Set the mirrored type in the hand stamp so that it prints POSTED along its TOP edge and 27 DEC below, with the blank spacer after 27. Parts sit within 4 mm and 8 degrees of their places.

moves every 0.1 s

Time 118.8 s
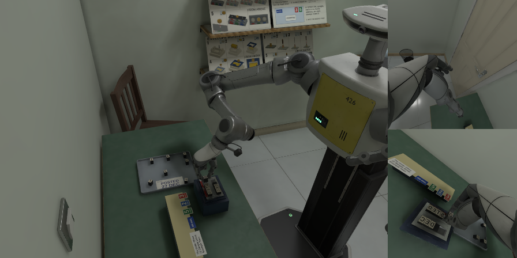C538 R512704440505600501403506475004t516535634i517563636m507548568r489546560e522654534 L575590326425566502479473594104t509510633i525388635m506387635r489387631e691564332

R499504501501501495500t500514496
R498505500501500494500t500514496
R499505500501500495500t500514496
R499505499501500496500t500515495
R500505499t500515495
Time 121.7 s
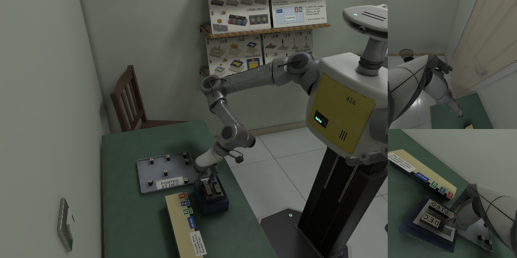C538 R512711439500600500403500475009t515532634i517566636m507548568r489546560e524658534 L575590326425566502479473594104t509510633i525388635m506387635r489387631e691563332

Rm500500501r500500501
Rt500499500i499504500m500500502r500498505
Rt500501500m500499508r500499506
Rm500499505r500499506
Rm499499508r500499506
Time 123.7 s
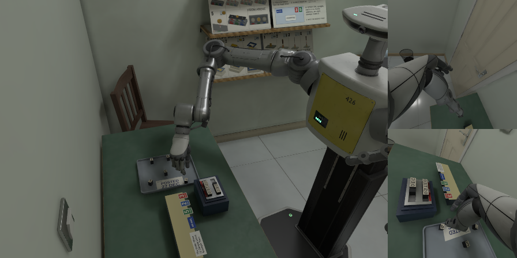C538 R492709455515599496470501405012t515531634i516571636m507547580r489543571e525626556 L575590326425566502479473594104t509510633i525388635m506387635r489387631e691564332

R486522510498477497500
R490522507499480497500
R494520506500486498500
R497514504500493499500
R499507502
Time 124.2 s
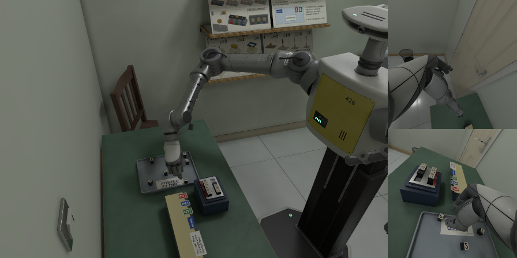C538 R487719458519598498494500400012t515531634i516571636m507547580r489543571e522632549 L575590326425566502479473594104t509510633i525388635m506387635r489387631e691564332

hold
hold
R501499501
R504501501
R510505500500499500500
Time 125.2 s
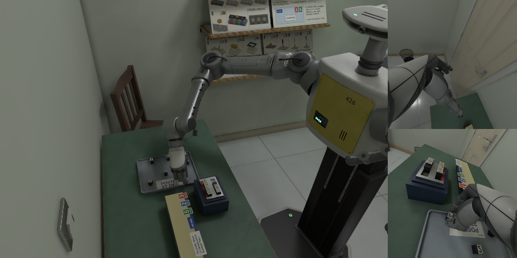C538 R492726458519598499496500400012t515531634i516571636m507547580r489543571e523636549 L575590326425566502479473594104t509510633i525388635m506387635r489387631e691564332

hold
hold
hold
Rt500503500i500495500
Rt501505500i501493500
Ri501493500
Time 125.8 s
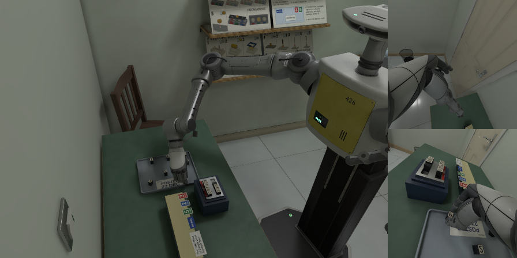C538 R492727458519598499496500400006t516534634i517566636m507547580r489543571e523637548 L575590326425566502479473594104t509510633i525388635m506387635r489387631e691564332

Rt501504500i501493499
Rt500502500i500496499
Rt501508498i501492497m500500498r500500499
Rt501513495i502487495m500500496r500500497
Rt501515495i502486495
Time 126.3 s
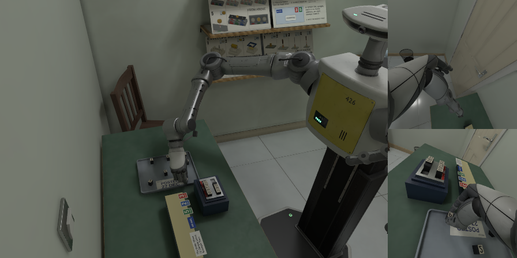C538 R492727458519598499496500400004t516535634i517563635m507547577r489543569e523637548 L575590326425566502479473594104t509510633i525388635m506387635r489387631e691564332

Rt501515495m500500497r500500497
Rt501515496m500500497r500500497
Rt501515496m500500497r500500497
Rt501515495i502486495m500500497r500500497
Rt501514495m500500497r500501497
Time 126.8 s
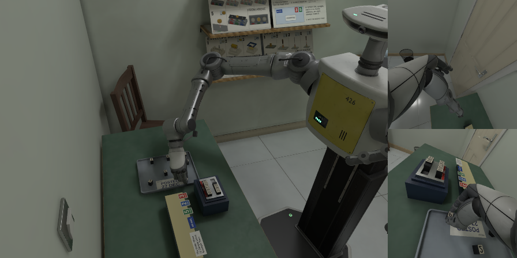C538 R492727458519598499496500400004t516535634i517563635m507547573r489543564e523637548 L575590326425566502479473594104t509510633i525388635m506387635r489387631e691564332

R501495501500499500500t501514495m500500497r500501497
R501486501500498500500t501514496m500500497e498491499
R501478500500492500500t501514496m500500497r500501498
R501474499500483500500t501514496m500501498
R502473498500474500500t501515496m500501498r500502499
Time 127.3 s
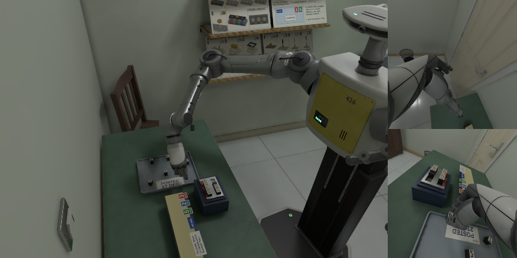C538 R492719458519598502512500401004t516535634i517563635m507548569r489545561e522634548 L575590326425566502479473594104t509510633i525388635m506387635r489387631e691563332

R503473497499468500500t501515496
R505474496499465499500t501515496e488498471
R506476495499464499500t501514495
R508478494500463499500t501514495
R510480493500463498500t501514495
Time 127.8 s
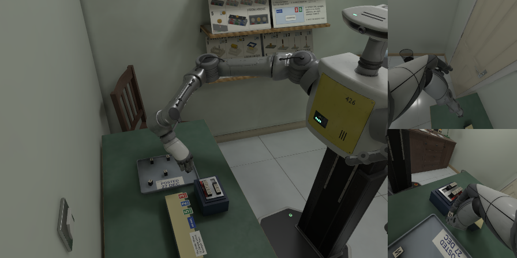C538 R495707456515598511567498426004t516535634i517563635m507549568r489546561e517633535 L575590326425566502479473594104t509510633i525388635m506387635r489387631e691564332

R512482491501464498500t501514496e489496458
R514485490501464499500t501514496
R516488489501464499500t501514496
R518491487500464499500t501515496
R519494486500464499500t501515495
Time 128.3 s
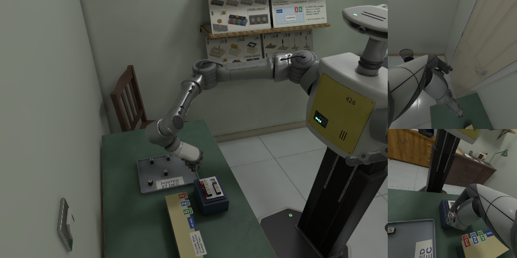C538 R502701450507598517598496480004t516535634i517563635m507549568r489546561e513632518 L575590326425566502479473594104t509510633i525388635m506387635r489387631e691564332

R521497486501466499500t501515495e498501463
R520500486501470499500t501514495e499500465
R518503487501476499500t501514496e500499470
R515506490501482500500t501514496e500498474
R512507493500490500500t501514496e500496482
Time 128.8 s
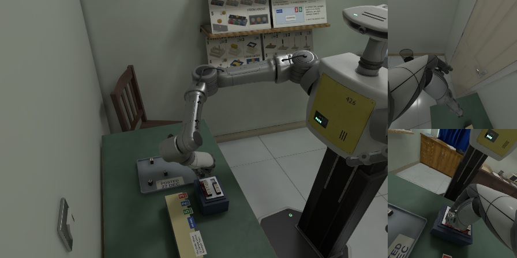C538 R511703444500598520597495524004t516535634i517563635m507549568r489546561e513631503 L575590326425566502479473594104t509510633i525388635m506387635r489387631e691564332

R509506496500495500500t501515495e500496487
Rt501515495e500499493
Rt501515495
R501499501t501514496
Rt501514496
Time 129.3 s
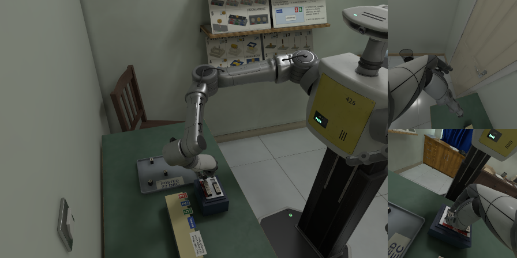C538 R512704443500598520596495526004t516535634i517563635m507549568r489546561e513630500 L575590326425566502479473594104t509510633i525388635m506387635r489387631e691564332

R500500501500500498500t501514496
R499502501501500496500t501515495
R498504501501500494500t501515495
R499506501501500494500t501515495e502505488
R499506500501500496500t501514496e502501488
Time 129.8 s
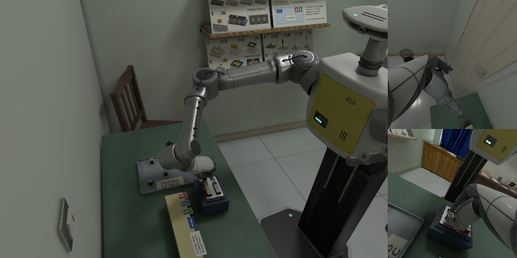C538 R512706443508597522596487526004t516535634i517563635m507549568r489546561e513632497 L575590326425566502479473594104t509510633i525388635m506387635r489387631e691564332

R500505499501500497500t501514496e502499488
R500504500t501514496e501500489
R500503501t501515495
R501502501t501515495
R501502501t501515495
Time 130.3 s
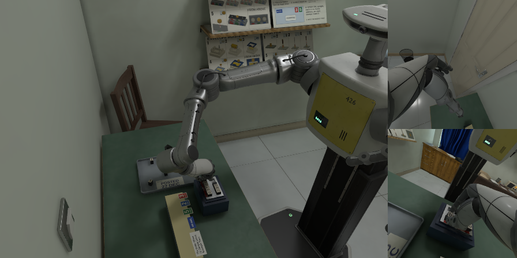C538 R512708442510597523595484526004t516536634i517563635m507549568r489546561e514632494 L575590326425566502479473594104t509510633i525388635m506387635r489387631e691564332

R500501501t501514496
R498500500t501514496
R499500501500500502500t501514496
R501501501499500505500t501515495
R503502502498500507500t501515495
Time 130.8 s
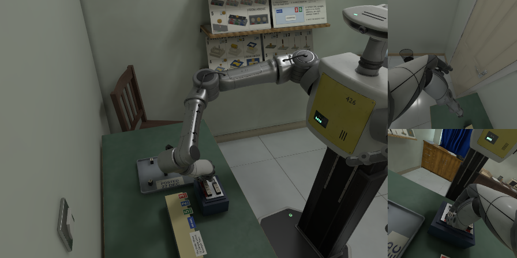C538 R511709442506597522596489526004t516536634i517563635m507549568r489546561e514632494 L575590326425566502479473594104t509510633i525388635m506387635r489387631e691564332

R505503502497500509500t501514495
R505503502497500508500t501514496
R504503502498500506500t501514496
Rt501514496
R501501501499500501500t501515495
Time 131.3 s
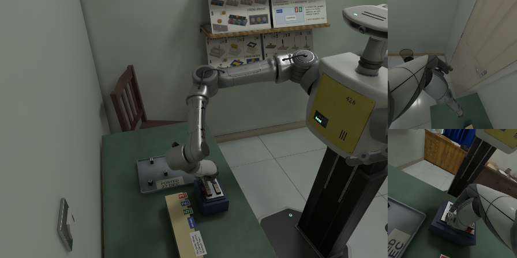C538 R512711442496598519597499526004t516535634i517563635m507549568r489546561e513630499 L575590326425566502479473594104t509510633i525388635m506387635r489387631e691564332

R501500501t501515495
Rt501515495
Rt501514496
Rt500508498i501492498
Rt500501500i500499500
Rt500499500i500501500
hold
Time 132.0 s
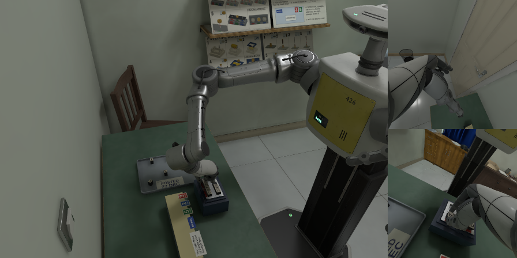C538 R512711442496598519597499526007t516533634i517565636m507549568r489546561e513630499 L575590326425566502479473594104t509510633i525388635m506387635r489387631e691564332

Ri500501500
Rt500499500i500501500
Rt499496499i499505499
Rt499494500i499507500m500499505r500498505
Rt499496500i499505500r500497507
Rt500499500m500499508r500497507
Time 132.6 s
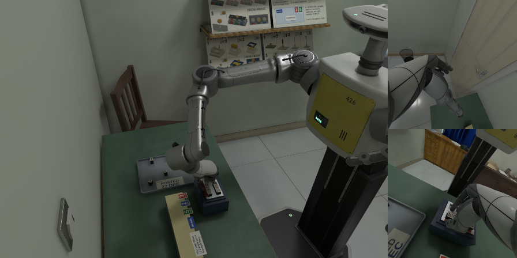C538 R512711442496598519597499526015t515528634i516572636m507547571r489544565e513631499 L575590326425566502479473594104t509510633i525388635m506387635r489387631e691564332

Rt500501500m500500505r500499505
Rm500501504r500500504
R500495501m500500502
R500489501m500500502
R499483502500501501500i500499500m499500503e498488499
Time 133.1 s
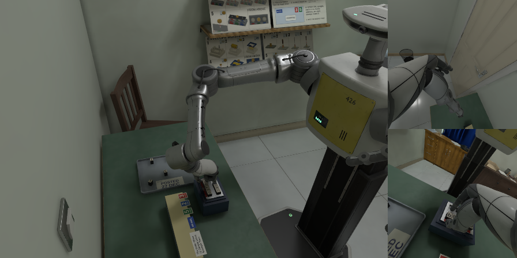C538 R512709442496598519597499526014t515529634i516572636m507547577r489543571e513630500 L575590326425566502479473594104t509510633i525388635m506387635r489387631e691564332

R496478503500504501500t500501500
R487477505500510500500
R473481508500520500500m500500501
R464489511500529499500
R460495512500534500500e500500513
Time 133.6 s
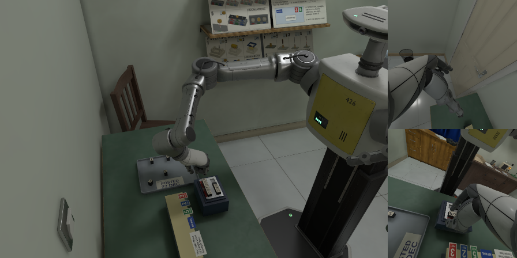C538 R502700444500598520600500500013t515530634i516571636m507547580r489543571e512624505 L575590326425566502479473594104t509510633i525388635m506387635r489387631e691564332

R462499511500536500500e500501512
R465501510500536501500e501501514
R468502510499536501500e501503517
R468503510499536501500
R469505510499537501500
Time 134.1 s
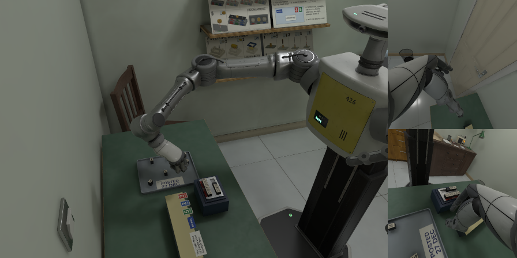C538 R485700449512598516580500440013t515530634i516571636m507547580r489543571e512625513 L575590326425566502479473594104t509510633i525388635m506387635r489387631e691564331

R470505510500537501500
R471506510499536501500e502501520
R470507510499536501500e502500518
R470509510499537501500e502502518
R470512509500537501500e504503518
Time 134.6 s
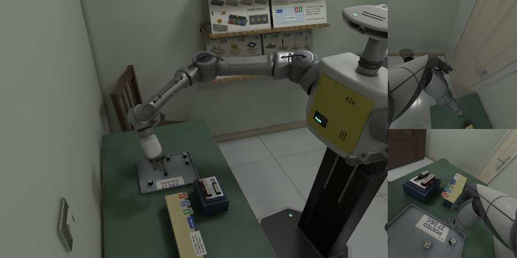C538 R469704453519598506527500404013t515530634i516571636m507547580r489543571e513625523 L575590326425566502479473594104t509510633i525388635m506387635r489387631e691564332

R470515510500536501500e504504516
R471517509499534501500e503503511
R473520509499531502500
R477521507500525502500
R482521505500518501500
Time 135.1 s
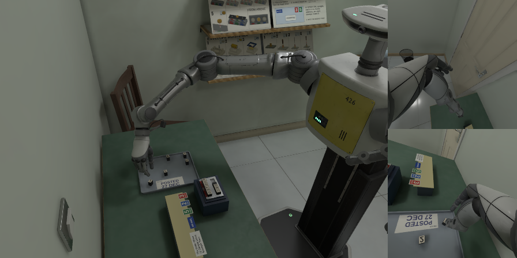C538 R454713457519598495471501404013t515530634i516571636m507547580r489543571e514627528 L575590326425566502479473594104t509510633i525388635m506387635r489387631e691564332

R487518504500511501500
R492513502
R497506501500502501500
hold
R502499500500500501500
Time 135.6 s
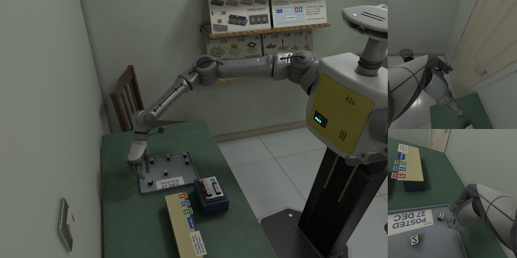C538 R449719458519598493461500408013t515530634i516571636m507547580r489543571e515631526 L575590326425566502479473594104t509510633i525388635m506387635r489387631e691564332

hold
R504501499
R509506496500499500500
R513511495500498500500
R511515496
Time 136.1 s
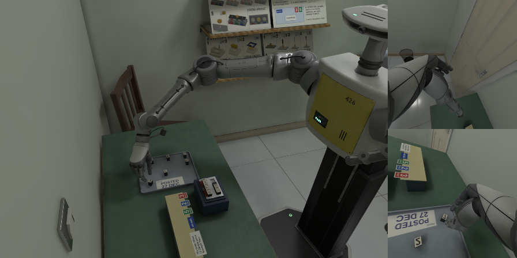C538 R452721456518598493463500407013t515530634i516571636m507547580r489543571e515632527 L575590326425566502479473594104t509510633i525388635m506387635r489387631e691564332

R507516498
R504513499
R502508500
hold
hold
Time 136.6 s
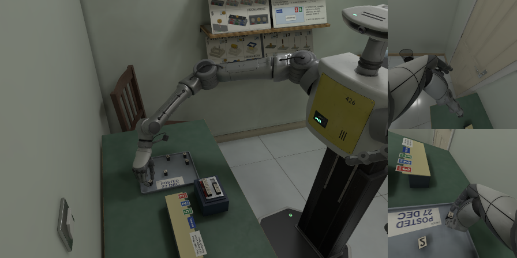C538 R454727455518598493463500407013t515530634i516571636m507547580r489543571e515636526 L575590326425566502479473594104t509510633i525388635m506387635r489387631e691564332

Ri500498500
R501499501t501504501i501494500
hold
Rt501504500i501494500
Rt501506500i500494500
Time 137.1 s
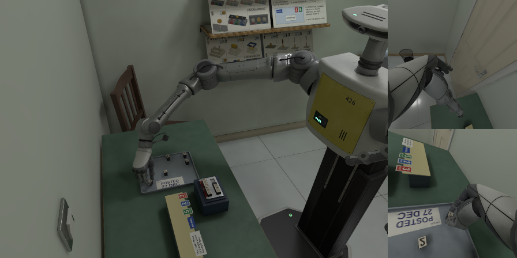C538 R454727455518598493463500407006t516534635i517565636m507547580r489543571e515636526 L575590326425566502479473594104t509510633i525388635m506387635r489387631e691564332

Rt500502500i500498500
Rt501506498i501494498m500500499r500500499
Rt501512496i502489496m500500497r500500497
Rt501516495i502486495
Rt501515496i502486495m500500497r500500497
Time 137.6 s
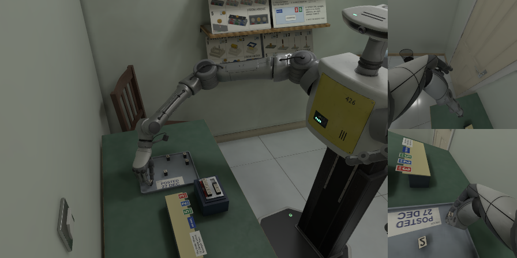C538 R454727455518598493463500407004t516535634i517563636m507547577r489543568e515636526 L575590326425566502479473594104t509510633i525388635m506387635r489387631e691564332

Rt501516495i502485494m500500497r500500497
Rt501515495m500500497r500500497
Rt501515495m500500497r500500497
R501497500t501515495i502486495m500500497r500501497e499497495
R501488500t501515495m500500497r500501497
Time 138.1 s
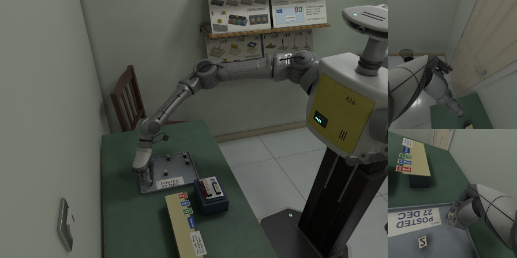C538 R454727455518598493463500407004t516535634i517563635m507548573r489544564e515635525 L575590326425566502479473594104t509510633i525388635m506387635r489387631e691564332

R502476500500499501500t501515495m500500497r500501497
R507465500500491500500t501515495m500500497r500501498
R513458498500481500500t501515495m500500497
R523460495501471499500t501515496m500501497r500502499e498487494
R532466493501464499500t501515496e496490487
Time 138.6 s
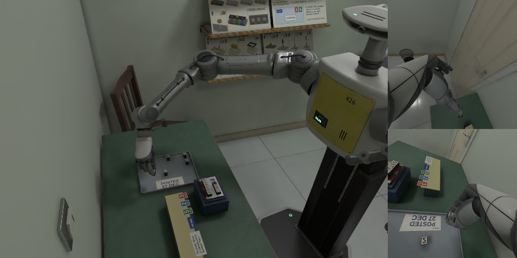C538 R460709454518598499492501400004t516535634i517563635m507549568r489546561e514627528 L575590326425566502479473594104t509510633i525388635m506387635r489387631e691564332

R537474491501460499500t501515496e496494482
R538481491501460499500t501516495
R539487491501460499500t501516495
R539491492502460499500t501515495
R539493492502460499500t501515495e496501473
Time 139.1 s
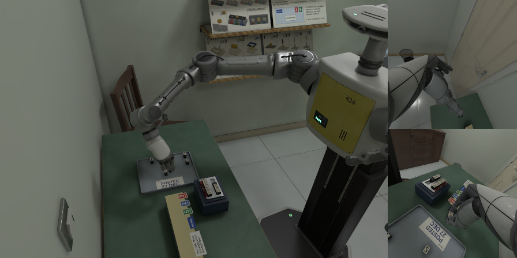C538 R479702451513598513558503418004t516535634i517563635m507549568r489547560e513625521 L575590326425566502479473594104t509510633i525388635m506387635r489387631e691564332

R538494492501460500500t501515495e496498473
R539496491501460500500t501515495e497499474
R540498492501460500500t501515495e498499476
R542499492501460500500t500515496e498500476
R543499492501461500500t500515496e499498478
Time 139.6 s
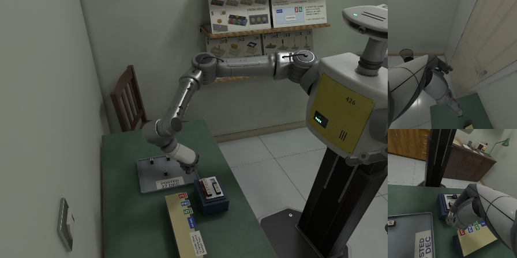C538 R498701446500598519597505475005t516535634i517563635m507549568r489547560e512622512 L575590326425566502479473594104t509510633i525388635m506387635r489387631e691564332

R545501492501463500500t500515496
R545502492501466500500t500516495
R541505494501472500500t500516495
R536505495501478500500t500516495
R528505496500487500500t500515495
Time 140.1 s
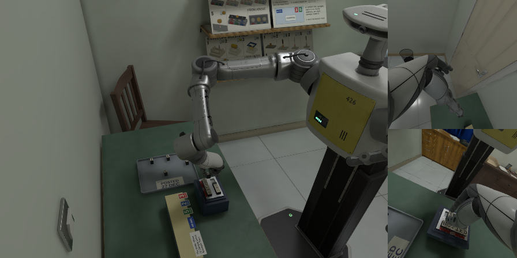C538 R518703443489598518597506525004t516535634i517563635m507549568r489547560e512623504 L575590326425566502479473594104t509510633i525388635m506387635r489387631e691563332

R521505497t500515495e500502493
R512503499t500515495
R505500501500500499500t500515495
Rt500515495
R500500501t500515495
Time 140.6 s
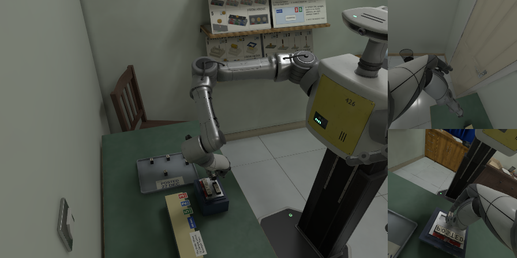C538 R522704442490598517596505527004t516535634i517563635m507549568r489547560e512623503 L575590326425566502479473594104t509510633i525388635m506387635r489387631e691564332

Rt500515495
R501502501499500502500t500515495
R502503502498500505500t500515496
R502505502498500506500t500515496
R503505502498500506500t500515495
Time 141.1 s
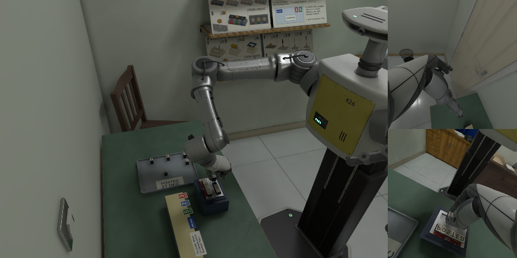C538 R522706442484597515596512527005t516535634i517563635m507549568r489547560e512623504 L575590326425566502479473594104t509510633i525388635m506387635r489387631e691564332

R503505501499500504500t500516495
R502505500499500503500t500516495
R501505500t500515495i503485495
R501504501t500515495
Rt499515496
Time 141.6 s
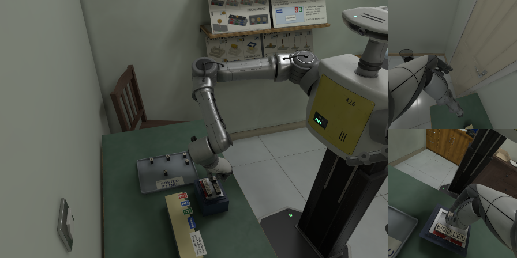C538 R522708442480597514595516527004t516536634i518563636m507549568r489547560e512624504 L575590326425566502479473594104t509510633i525388635m506387635r489387631e691564332

R501501502t500515496
R502500502t499515496
R503500502t499515495
R501501501501500498500t500515495
R499502501502500494500t500515495
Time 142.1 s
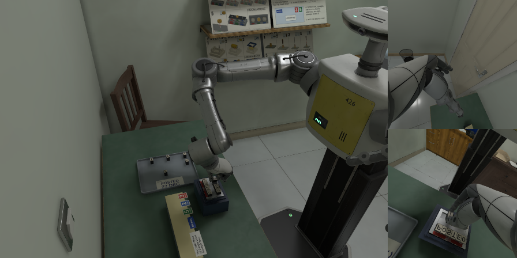C538 R523709442482597515595513527004t516535634i518563636m507549568r489547560e512625504 L575590326425566502479473594104t509510633i525388635m506387635r489387631e691564332

R497503500502500491500t500515495
R496503500502500491500t500516495i501486495
R497503500502500493500t500516495
R499503500501500496500t500516495
R500502501501500498500t500515496
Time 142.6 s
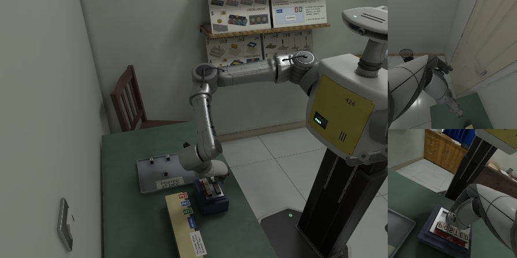C538 R522711441494598518596501527004t516535634i517563636m507549568r489547560e513629501 L575590326425566502479473594104t509510633i525388635m506387635r489387631e691564332

Rt500515496
Rt500515495
Rt500516495
Rt500513496i502488496
Rt500505499i501495499
Rt500499500i500501500
hold
Rt500499500
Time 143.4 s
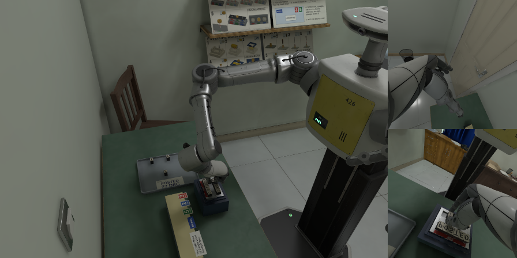C538 R522711441494598519596500527007t516534635i517564636m507549568r489547560e513629500 L575590326425566502479473594104t509510633i525388635m506387635r489387631e691564332

Ri500501500
Rt500498500i500502500
Rt499495499i499506499m500500502r500499503
Rt499496500m500497505r500498506
Rt499496500i499503500m500499506r500497507
Rm500499508r500498507
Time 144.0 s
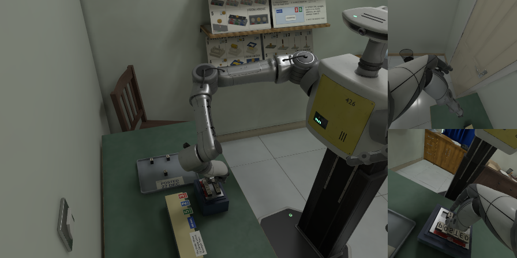C538 R522711442494598519596500527012t515531634i516571635m507547573r489544567e513629500 L575590326425566502479473594104t509510633i525388635m506387635r489387631e691564332

Rm500500506
R500498501m500500505r500500503
R500493501
R500487501t499497500i500501500m500501502e499491499
R500482502498502499500t500498500e499488506
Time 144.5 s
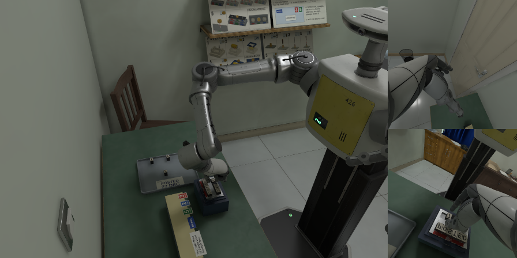C538 R522708441494598519596500527014t515529634i516571636m507547579r489544571e512628500 L575590326425566502479473594104t509510633i525388635m506387635r489387631e691564332

R498479504496506499500t500501500e499489515
R493481508491516499500t500502500e499489533
R489486512486525498500i500499500
R486490515482530499500t500501500
R486493516481533501500
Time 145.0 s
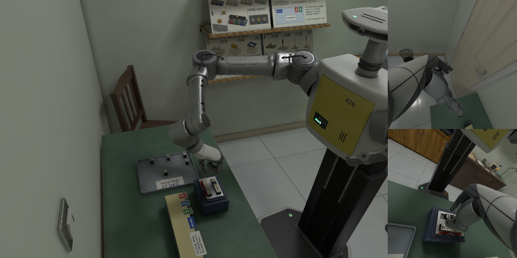C538 R518700444499600502600501496014t515530634i516571636m507547580r489544571e513623520 L575590326425566502479473594104t509510633i525388635m506387635r489387631e691564332

R488497516481534503500e516498569
R489498514482535505500e520496565
R490500513483535508500e523493561
R490501512485535509500
R492501511488532509500
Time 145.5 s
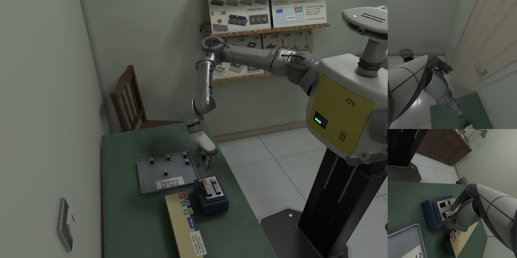C538 R510700450479595477575501434013t515530634i516571636m507547580r489544571e522620551 L575590326425566502479473594104t509510633i525388635m506387635r489387631e691564332

R494501508491528509500
R496501506492525508500
R497501504493524508500e518528526 Le498498501
R497502505495525508500e521548526
R496502505496528508500
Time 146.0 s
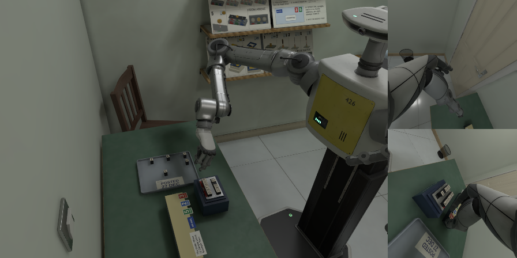C538 R506701453457589484539502408013t515530634i516571636m507547580r489544571e531628565 L575590326425566502479473594104t509510633i525388635m506387635r489387631e691564332

R494502505496533508500
R492503505497537508500
R490503505498539507500
R489503505499539504500
R489503505500540501500
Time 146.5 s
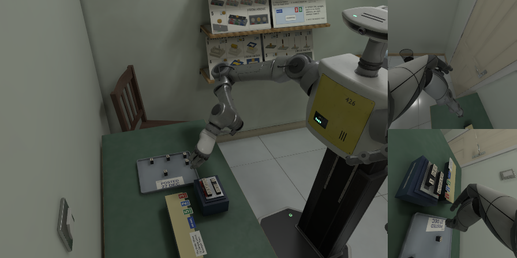C538 R501702457449585513475500403013t515530634i516571636m507547580r489544571e538656564 L575590326425566502479473594104t509510633i525388635m506387635r489387631e691564332

R489503505500540499500
R488503505498539497500
R488503505496539495500e493525464
R488504506494538494500e491515468
R488503507492537494500e494513473
